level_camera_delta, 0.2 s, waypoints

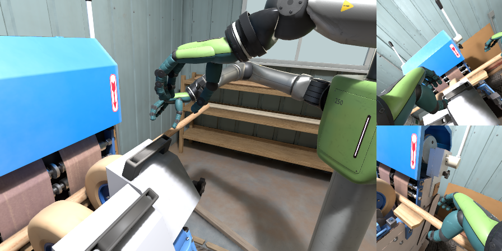R -80 291 779, -32 87 -38, -95 -27 18, 72, tips 15 4 125, 21 91 126, 4 90 125, -12 90 121, -27 89 109. L -6 108 411, -31 94 14, 86 34 -38, 41, tips 15 -18 124, 21 -75 126, 4 -75 125, -13 -76 122, -28 -77 109. Camera 1422, 2 37 93, 100 -4 0

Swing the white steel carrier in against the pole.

done
